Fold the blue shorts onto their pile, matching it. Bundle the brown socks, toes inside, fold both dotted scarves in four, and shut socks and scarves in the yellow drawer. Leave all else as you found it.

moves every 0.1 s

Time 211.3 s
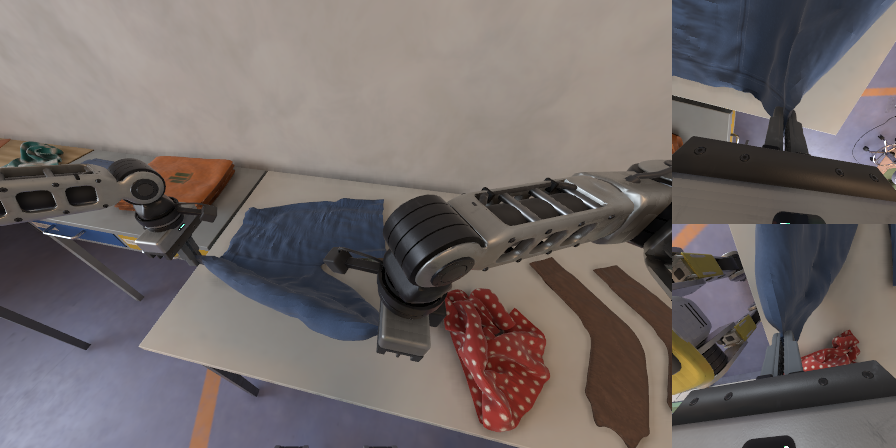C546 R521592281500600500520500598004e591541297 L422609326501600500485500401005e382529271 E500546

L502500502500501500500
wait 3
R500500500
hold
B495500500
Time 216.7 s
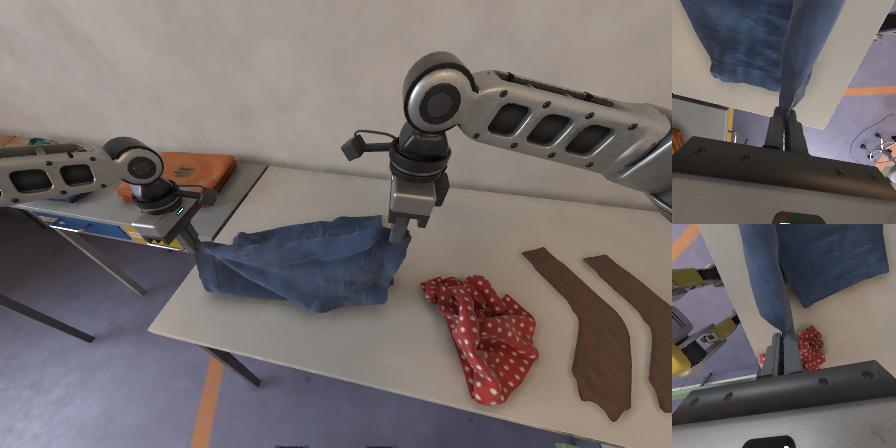C546 R526573313500600500521500598004e595531298 L423602329501600499484499401005e383527275 E500546

B521500499
hold
hold
hold
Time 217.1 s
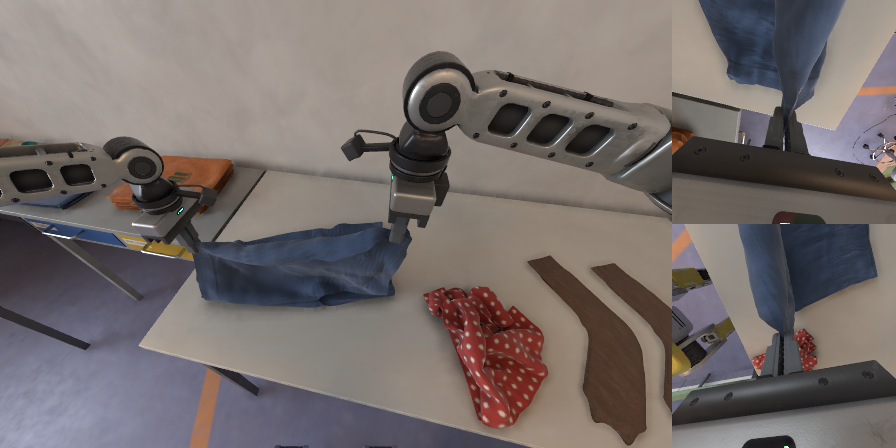C546 R526573313500600500521500598004e595531296 L423602329501600499484500401005e383527273 E500546

hold
hold
hold
hold
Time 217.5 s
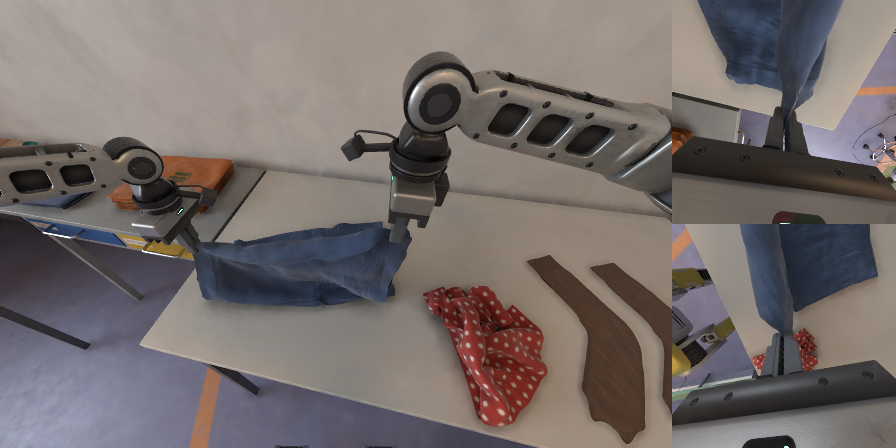C546 R526573313500600500521500598004e595531296 L423602329501600499484500401005e383527273 E500546

hold
hold
R500500504 L500501501
R501501508 L501501503
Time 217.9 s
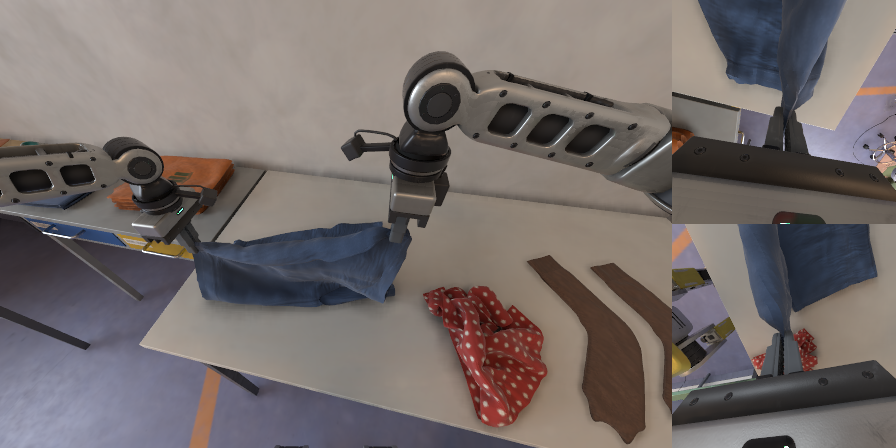C546 R526573314500600500521500598004e595531296 L423602329501600500484500401005e383527273 E500546

R501503513 L501503505
R501504518 L502504507
R502505522 L502504508
R502507523 L502505509
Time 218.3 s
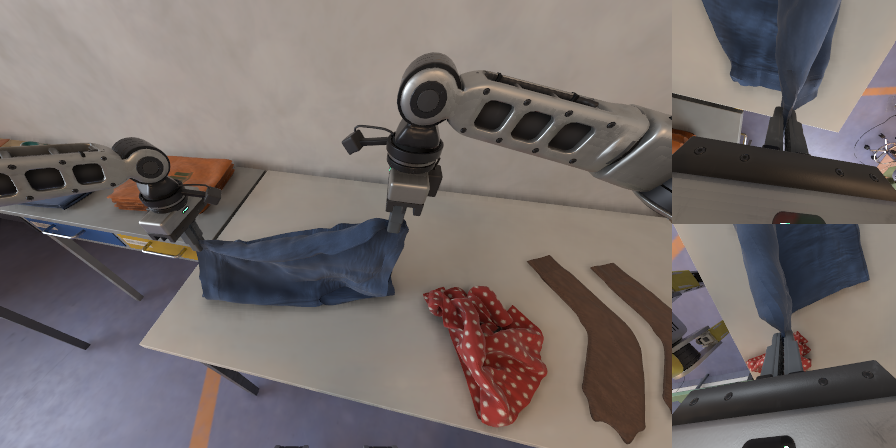C546 R527575321501600500521500598004e594532297 L424604332501600499484500401005e385527275 E500546

R502508523 L502506509
R502509523 L502506509
R502510522 L501506509
R501510522 L502507509
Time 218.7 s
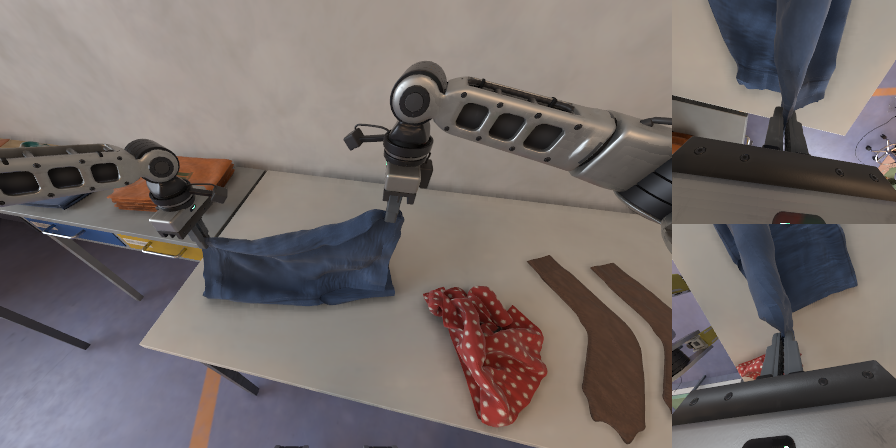C546 R528579331500600499521500598004e591534298 L425606336501600499485500401005e388529279 E500546

R501510521 L502507508
R501511521501499500500 L502507508
R502513521502498500500 L502507509
R502514521503496499500 L502508509500499500500
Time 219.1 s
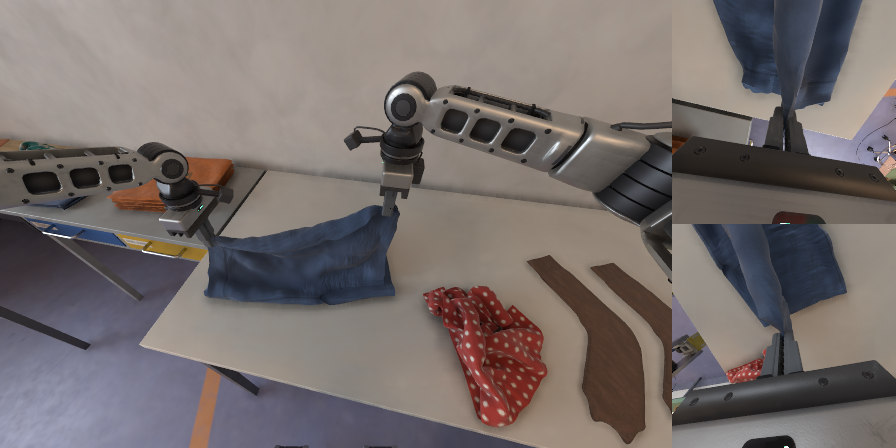C546 R528584340501600501519499598004e587536300 L426609340501600499485499401005e390530282 E500546

R502516520504495499500 L502509509501498500500
R501517520504495499500 L502509509
R501518520503495499500 L502510508500499500500
R502520520503495499500 L502510508500499500500
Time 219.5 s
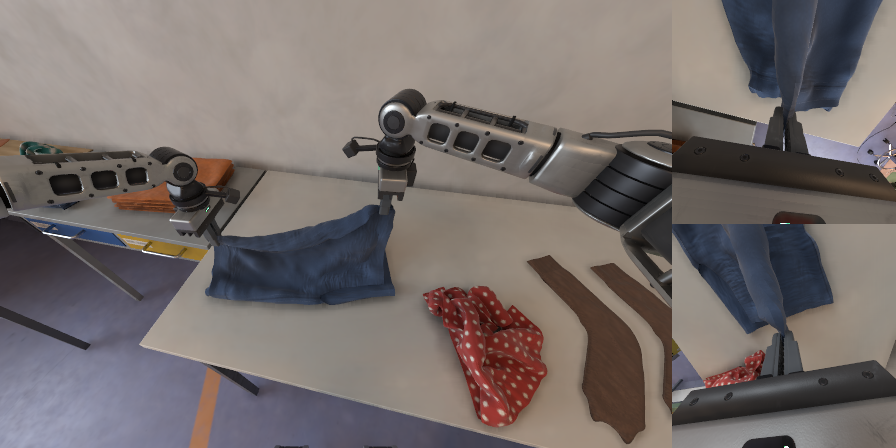C546 R529591349502600505512495599004e584538301 L426614344501600500487500401005e393533285 E500546

R501521519504495500500e492505503 L502510508500499501500
R501521518504495500500 L502510508500499501500
R502521517503495499500 L502510508501499500500
R501522516503496499500 L501510507501498500500
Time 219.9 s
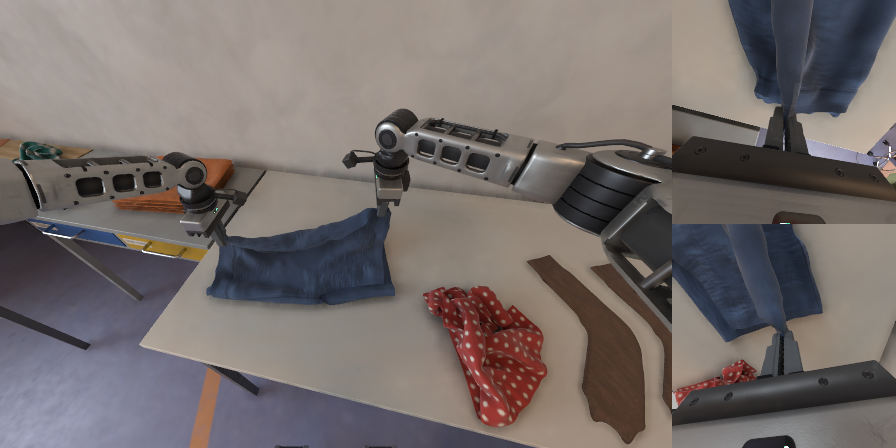C546 R529601357502600510505490599004e580541302 L427618347500600500488500401005e397535288 E500546

R501521515 L501510507500499500500
R501522514501499500500 L501509507
R502523514 L501509506
R501523513 L501509505e508504507
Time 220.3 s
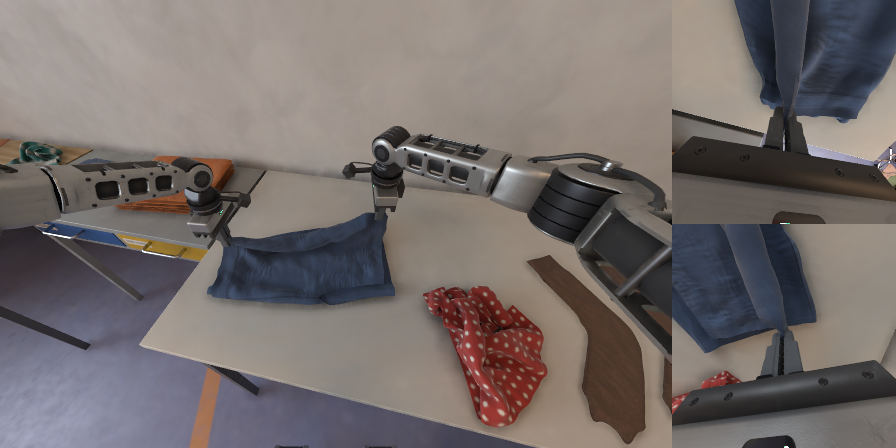C546 R530609363502599511503489599004e575546303 L428622350500600500489500401005e400538290 E500546

R501524512 L501510505e508503506
R502524511 L501509506
R501522510 L501508504
R500518508 L501507503
